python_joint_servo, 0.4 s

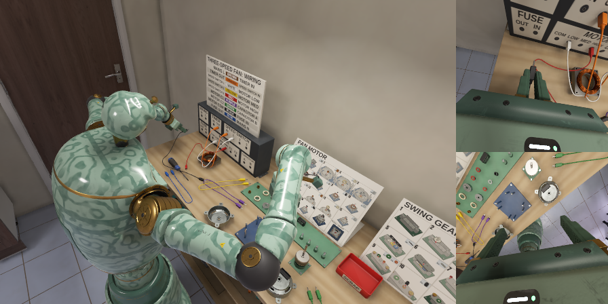R joints 149 74 -121 109 -118 129 -164, 401 -401 311, 0 1 -100, -47 -88 -1, 110. L joints 101 84 -108 110 71 -47 54, 530 447 127, 65 -1 -76, 0 -100 1, 11. Torso joints 308. Base. Camera -72 -697 932, 51 61 -60, 79 -62 4
right.servo_j([2.608, 1.286, -2.112, 1.902, -2.053, 2.256, -2.870])
right.gripper.move(0.110)
left.servo_j([1.761, 1.465, -1.888, 1.925, 1.235, -0.822, 0.945])
left.gripper.move(0.011)
torso.move(0.308)
base.move(0.000, 0.000, 0.000)

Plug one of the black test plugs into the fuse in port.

right.servo_j([2.609, 1.287, -2.112, 1.903, -2.053, 2.257, -2.870])
left.servo_j([1.708, 1.170, -1.991, 1.523, 1.284, -0.597, 0.838])
left.gripper.move(0.000)
